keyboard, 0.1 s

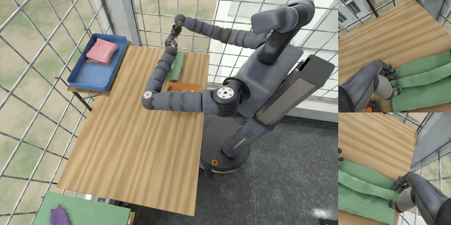R 10 899 955, 28 92 -28, -89 35 29, 31, tips 15 24 124, 21 70 125, 4 70 125, -13 70 122, -28 72 109. L -34 898 767, 36 92 16, 93 -36 -4, 30, tips 15 -24 124, 21 -69 126, 4 -69 125, -13 -70 122, -28 -72 109. Base. Camera 934, -2 89 46, 100 2 0

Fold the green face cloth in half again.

R> r3 q1 x1 L> r3 s1 x1
